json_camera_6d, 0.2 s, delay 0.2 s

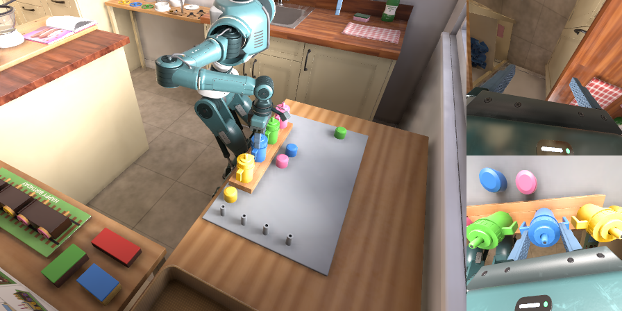R 96 -58 1048, 0 74 68, -33 64 -69, 57. L 539 -753 1486, 0 74 68, 30 -64 70, 110. Base. Camera 791, 0 -74 -68
{"right": {"position": [0.096, -0.058, 1.048], "rotation": [0.944, 0.223, -0.245, -0.331, 0.639, -0.694], "gripper": 0.057}, "left": {"position": [0.539, -0.753, 1.486], "rotation": [-0.953, -0.207, 0.220, 0.303, -0.644, 0.702], "gripper": 0.110}, "base": [0.000, 0.000, 0.000]}

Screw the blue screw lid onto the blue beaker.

{"right": {"position": [0.095, -0.057, 1.050], "rotation": [0.321, 0.647, -0.692, -0.947, 0.216, -0.238], "gripper": 0.049}, "left": {"position": [0.539, -0.753, 1.486], "rotation": [-0.953, -0.208, 0.220, 0.302, -0.644, 0.702], "gripper": 0.110}, "base": [0.000, 0.000, 0.000]}
